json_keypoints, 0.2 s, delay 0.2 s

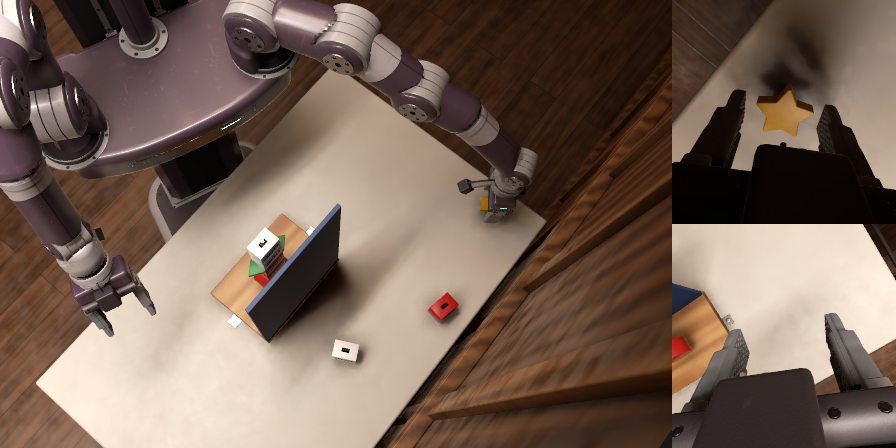R 368 -247 269, 48 0 -88, 0 -100 0, 71. L 447 532 35, -1 -1 -100, 84 -54 0, 66. Base. Camera 714 -28 1487, -25 15 -96, 47 88 1
{"right": {"points": [310.6, -247.5, 374.0, 368.0, -202.1, 268.7, 368.0, -292.7, 268.6]}, "left": {"points": [448.7, 533.0, 154.8, 483.5, 508.1, 34.6, 411.0, 555.2, 35.0]}, "base": [0.0, 0.0, 0.000]}

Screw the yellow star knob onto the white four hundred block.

{"right": {"points": [310.5, -247.6, 373.9, 367.9, -202.2, 268.6, 367.9, -292.8, 268.5]}, "left": {"points": [448.5, 531.8, 142.2, 483.5, 508.0, 21.9, 411.0, 555.1, 22.5]}, "base": [0.1, -0.1, 0.000]}
